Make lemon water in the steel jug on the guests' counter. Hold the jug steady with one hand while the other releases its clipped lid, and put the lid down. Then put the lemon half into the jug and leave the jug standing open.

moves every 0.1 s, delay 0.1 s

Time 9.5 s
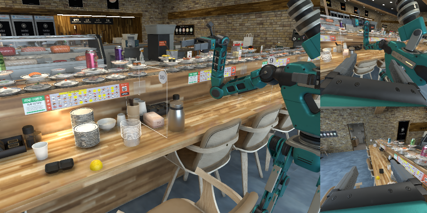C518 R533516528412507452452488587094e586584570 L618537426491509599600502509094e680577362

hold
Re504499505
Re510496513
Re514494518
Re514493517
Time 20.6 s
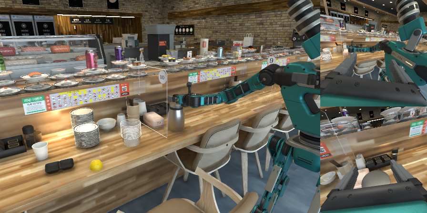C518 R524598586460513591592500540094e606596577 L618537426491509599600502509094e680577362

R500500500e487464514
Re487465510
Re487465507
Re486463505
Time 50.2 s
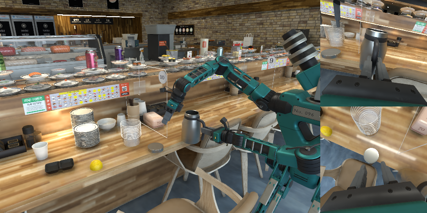C518 R508610517462591514539501592042e582545555 L557627526438509578578500562016e632612422

R550491503500516499500e522483509
R552495503500516499500
R552496503500516498500
R552497503500515498500
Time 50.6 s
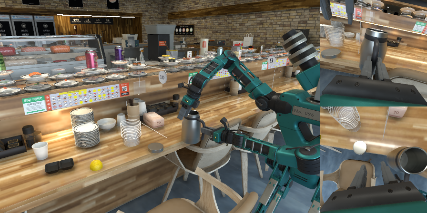C518 R530606518468592523560501580042e592538560 L557627526438509578578500562016e632612422

R552498503500515498500e516497513
R548500505500514498500e512502515
R538507508499510498500e511503514
R527513511500507499500e509504512
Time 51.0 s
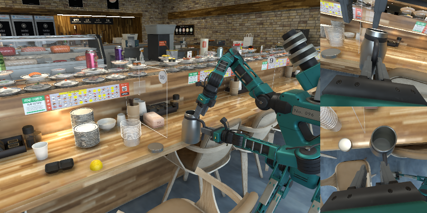C518 R551606520474592528575501566042e600536566 L557627526438509578578500562016e631611422

R517515512500504499500e505506511
R509513509e503506509
R504507504
R501502501
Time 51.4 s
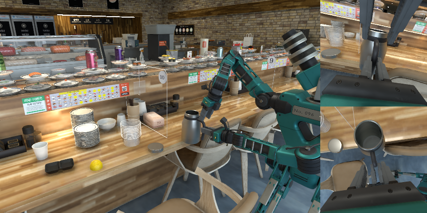C518 R557611524476593529578500562042e603538571 L557627526438509578578500562016e632611422

hold
hold
R497508504
R494516507
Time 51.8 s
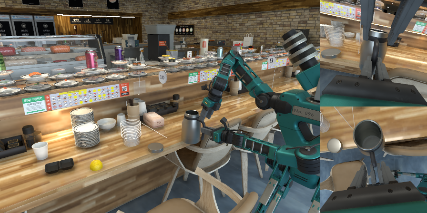C518 R557612525476593529578500562042e603539571 L557627526438509578578500562016e632612422

R494517507
R496514506
R497512505
R498511503
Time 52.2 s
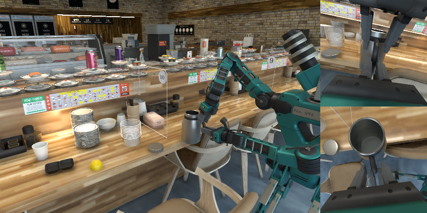C518 R555619528477593529578500562042e601542572 L557627526438509578578500562016e632612422

R499507502
hold
hold
R500500499500500500460
R500500500500500500460
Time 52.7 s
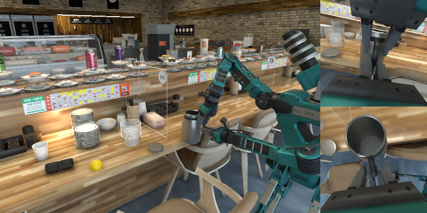C518 R555621529477593529578500562042e600543573 L557627526438509578578500562016e632612422

R500500500500500500460
R500499500500500500464
hold
hold
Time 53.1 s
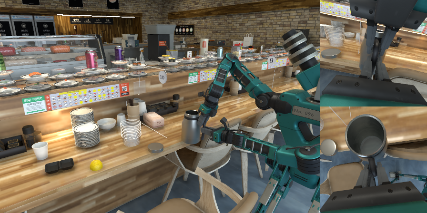C518 R555621528477593529578500562018e600543573 L557627526438509578578500562016e632612422

hold
hold
hold
R500500500
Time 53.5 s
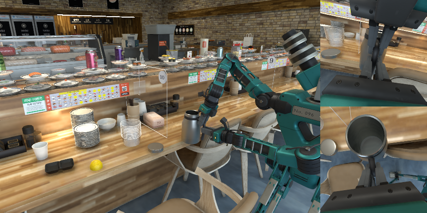C518 R555621528477593529578500563016e600543573 L557627526438509578578500562016e632612422

hold
hold
L500500500500500500534
hold
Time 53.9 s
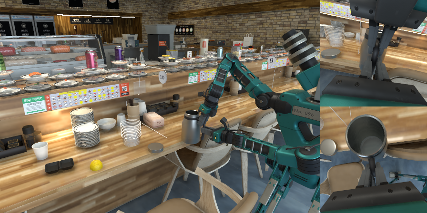C518 R555621528477593529578500563016e600543573 L557627526438509578578500562016e632612422

hold
hold
hold
hold
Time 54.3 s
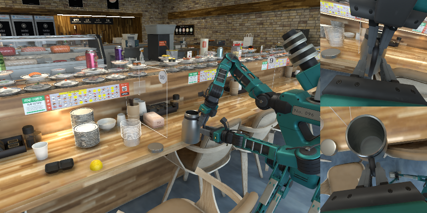C518 R555621528477593529578500562016e600543573 L557627526438509578578500562044e632612422

hold
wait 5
R497500503 L505499495
R493499509 L513498485
R490499514 L518497475500499500500
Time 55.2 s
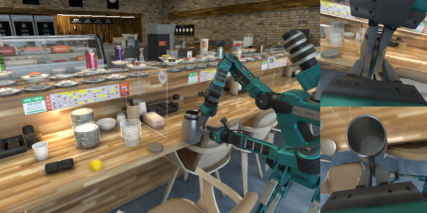C518 R554621529477593529578500562016e600543573 L558627525438509578578500562050e632611421

R489499515 L520495470
R490498515 L520493467500497499540
R490498515 L518490464499495498540
R490499516 L514486459499492497540
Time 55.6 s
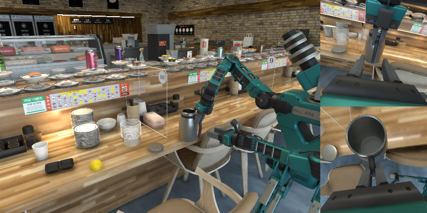C518 R550621535477593528578500562016e602545576 L566625512436509576577499564050e634606405

R490500518501499501500 L509482454498489495537
R490500521 L506479452498487494500
R490500524501499501500 L505477451498486495500
R492500526501498501500e513496504 L505477450498485495500
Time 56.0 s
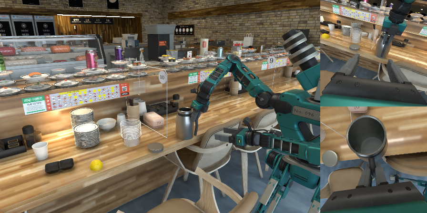C518 R546620543477593528577500563016e606546579 L571617492426516565565496576085e638590390

R495500528501498501500 L505477450497485494500
R501500529501498501500 L505477450497485494500
R506500528501498500500 L505477451498485494500
R509500527501498500500 L506477450498485494500
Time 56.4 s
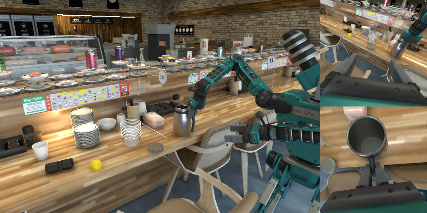C518 R544620555475593527575501566016e613544581 L573607470415524546547495588094e648570380

R511500526501498500500 L506477450498485494500
R512500526 L506477450497485494500
R512500526501499500500 L506477449497485494500
R512500525501498500500 L507477450498485494500
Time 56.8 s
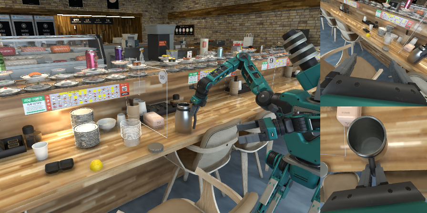C518 R548620566474593527573501569016e623543584 L576597448409533525525495597094e662553375

R511500524501498500500e522508508 L507477450498485494500
R509500522500499500500e519511510 L507477451497485494500
R507500518500499500500e515510508 L507477452497485494500
R505500511e510507505 L506480458498487495500
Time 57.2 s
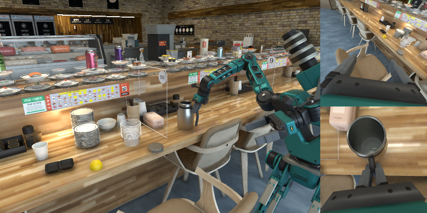C518 R553620576473593526570500571016e633545587 L579587426409542503502497600094e679540375

R502500505e504504502 L505486468499491497500
L503491481499494498500e510497500
L501496492
hold
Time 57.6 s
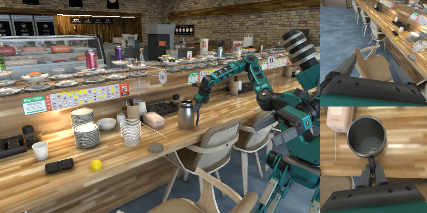C518 R555620579473593526570500572016e636547588 L581581411412547489488499599094e687535376

hold
hold
R500500500500500500522
hold
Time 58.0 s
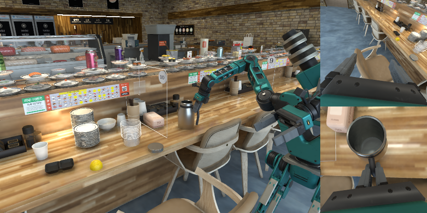C518 R555620579473593526570500572016e636547588 L581581411412547489487500599094e687535376

hold
hold
R500500500
hold
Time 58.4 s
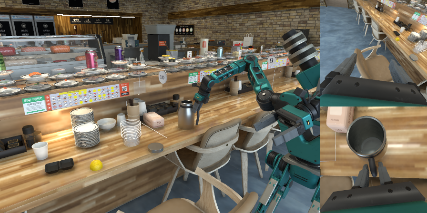C518 R555620579473593526570500572034e636547588 L581581411412547489487500599094e687535376

hold
hold
R500498500 L500498500
R500493500e500493500 L500493500e500493500
R500486500e499485500 L500486500e500485500
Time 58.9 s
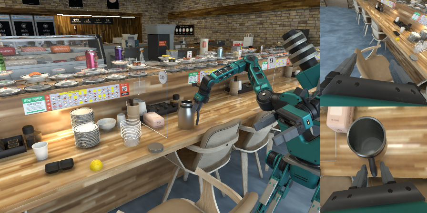C518 R555620579473593526570500572038e636547588 L581580411412547489487500599094e687535376

R500480500e500481500 L500480500e500480500
R500475500e501480500 L500475500e502478501
R500475500e501479500 L500475500e502478501
R500479500e500479500 L501479500e500479500
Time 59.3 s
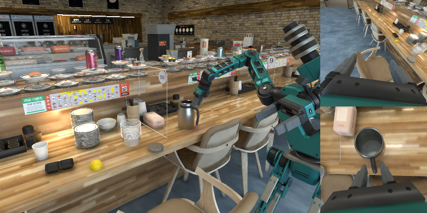C518 R555610580473593526570500571038e636540588 L581570411412547489487500599094e688527377

R499480499e499479500 L500480500e500479500
R500481499e499480500 L500480500e500480500
R500480500e500480500 L500480500e500480500
R500480500e500480500 L500480500e500480500
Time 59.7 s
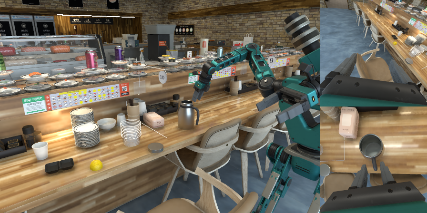C518 R555601579473593526570500572038e636530588 L581561411412547489487500599094e688518377

R500480500e500480500 L500480500e500480500
R500481500e500480500 L500480500e500480500
R500484500e499481500 L500484500e498482499
R500490500e498485501 L500490500e497486498
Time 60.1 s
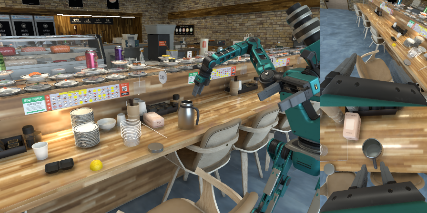C518 R555592579473593526570500572038e636521588 L581552411412547489487500599094e688509377

hold
hold
hold
hold
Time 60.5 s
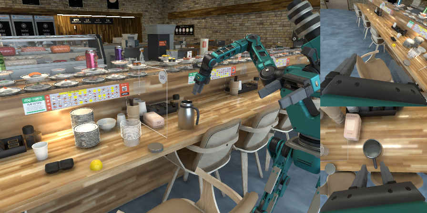C518 R555590579473593526570500572038e636517588 L581551411412547489487500599094e687505376

hold
R492505497506496500500
R484510494512492500500
R480513493515491499500
R479512493515491499500
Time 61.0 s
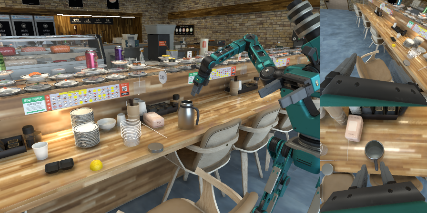C518 R551593578472590532565493575038e630517588 L581550411412547489487500599094e687505376

R479512492515490500500
R480512492515490500500
R480512492515490500500
R480512491515490500500
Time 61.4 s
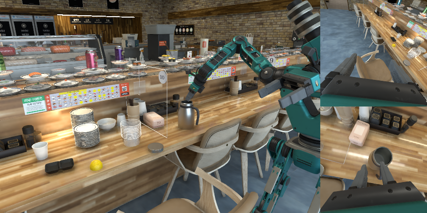C518 R542598575467581548554474580038e614520585 L581550411412547489487500599094e687505376

R481512489515490499500
R482513487515490499500
R483514485515490499500
R484514483515490500500
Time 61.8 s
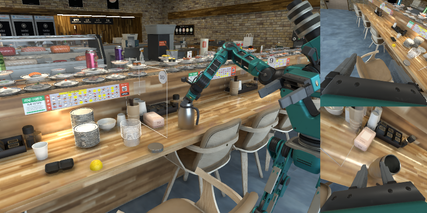C518 R533604570460569560541455579038e600530583 L581550411412547489487500599094e687505376

R486515480515490500500
R487516478515490500500
R489518475515490499500
R492518472515490499500
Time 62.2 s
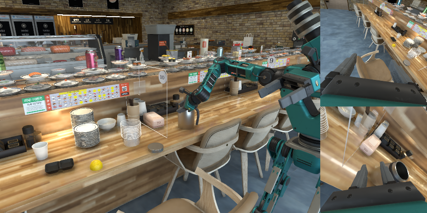C518 R527610562451555568528437572038e590552582 L581550411412547489487500599094e687505376

R493519469515490500500
R493519466515490500500
R492519465516489500500
R492519466516489500500
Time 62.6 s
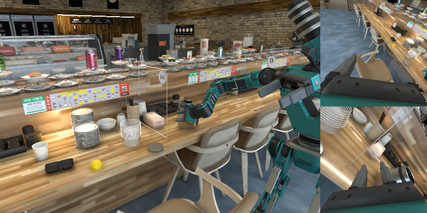C518 R523619548442540571517421559038e588583574 L581550411412547489487500599094e687505376

R493519466515490500500
R493519465514490499500
R493519465515489499500
R493519466515489500500
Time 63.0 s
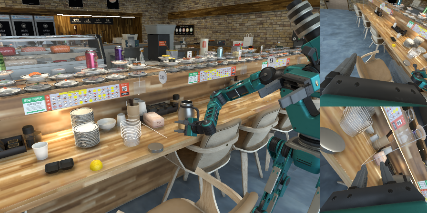C518 R520628533431524569509409541038e585596561 L581550411412547489487500599094e687505376

R494520465515489500500
R494520465515490499500
R493520466514490499500
R492520468513490499500
